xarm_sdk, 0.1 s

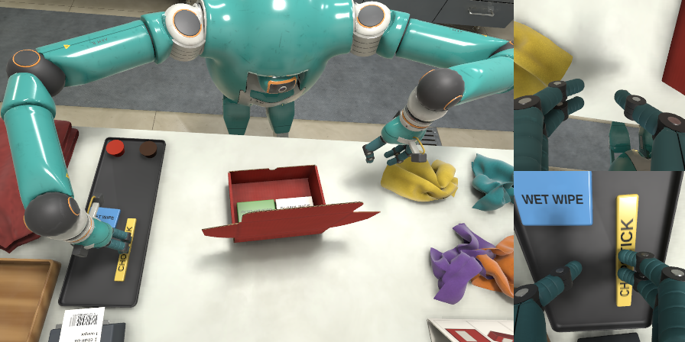R 543 -444 31, 1 1 -100, 14 99 1, 40, tips 0 -29 145, 12 29 147, -12 29 147. L 416 226 136, 5 0 -100, -1 -100 0, 34, tips 0 26 145, 12 -25 146, -12 -25 147. Base. Camera 714 -162 742, -42 11 -90, 11 99 7
right.set_servo_cartesian([543.0, -443.8, 30.9, 179.5, 0.7, 171.8])
right.set_gripper_position(272)
right.move_thumb(0.0, -28.7, 145.1)
right.move_index(11.5, 29.0, 146.7)
right.move_middle(-11.5, 28.6, 146.7)
left.set_servo_cartesian([415.7, 226.2, 135.8, 179.8, -2.9, -0.5])
left.set_gripper_position(227)
left.move_thumb(0.0, 25.9, 145.0)
left.move_index(11.5, -24.8, 146.3)
left.move_middle(-11.5, -25.1, 146.7)
base.move(0.0, 0.0, 0.0)

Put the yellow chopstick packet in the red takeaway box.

right.set_servo_cartesian([544.5, -433.6, 44.8, 180.0, 0.8, 171.9])
right.set_gripper_position(269)
right.move_thumb(0.0, -29.0, 145.1)
right.move_index(11.5, 27.7, 146.8)
right.move_middle(-11.5, 28.1, 146.6)
left.set_servo_cartesian([415.8, 226.1, 136.1, 179.9, -3.0, -0.5])
left.move_index(11.5, -25.1, 146.4)
left.move_middle(-11.5, -25.3, 146.9)
base.move(-0.1, 0.0, 0.0)
